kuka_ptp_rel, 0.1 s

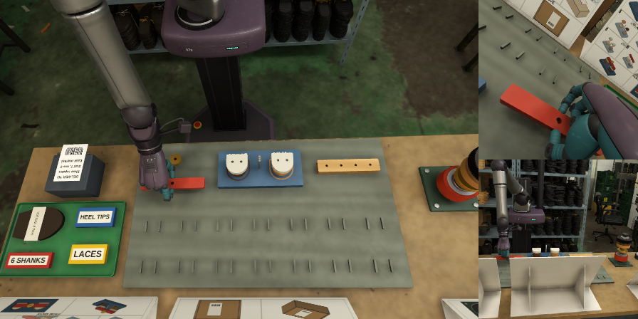R joints 34 49 13 119 -28 -22 2, 490 -96 891, 1 7 -100, 100 0 1, 14, tips 17 26 107, 18 67 108, 6 45 63, -10 41 57, -22 42 52. Torso joints 788. Base. Camera 735 142 1634, -39 -6 -92, 0 100 -7

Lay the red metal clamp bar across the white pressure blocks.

PTP_REL {A1 -2.90, A2 -3.13, A3 -0.20, A4 1.74, A5 2.86, A6 0.86, A7 0.43}
GRIP(0.2)
